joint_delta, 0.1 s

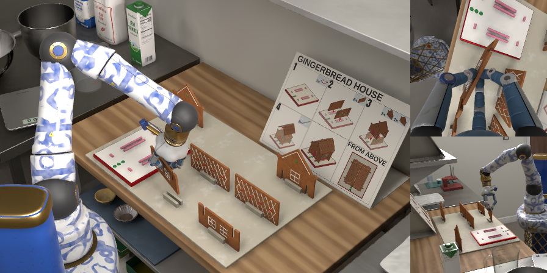R joints -8 35 -88 128 60 80 -55, 304 -230 118, 38 26 -89, 56 -83 -1, 3, tips 0 -11 147, 8 5 145, -5 6 146. Torso joints 522. Base. Camera -1065 -438 1256, 79 6 -61, 6 -100 -2

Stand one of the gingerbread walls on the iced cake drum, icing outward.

R407505444533546477599497t500511494i491494494m510490493 B500500500
